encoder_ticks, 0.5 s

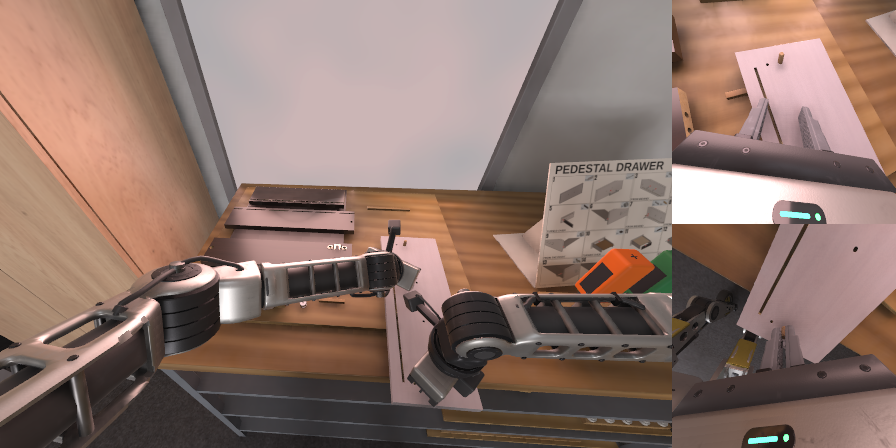R joints 50 57 -88 135 50 -84 46, 260 -183 51, 4 -1 -100, 57 -82 3, 6. L joints 61 -9 -97 61 -155 42 -122, 510 -201 50, 57 -46 -68, -63 -77 -1, 44. Torso joints 481. Base. Camera 121 -7 542, 75 -8 -66, -10 -99 0
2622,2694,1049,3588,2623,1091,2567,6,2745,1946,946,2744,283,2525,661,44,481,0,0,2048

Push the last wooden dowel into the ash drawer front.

2621,2696,1049,3582,2624,1097,2561,0,2739,1938,943,2714,312,2505,644,44,480,0,0,2048
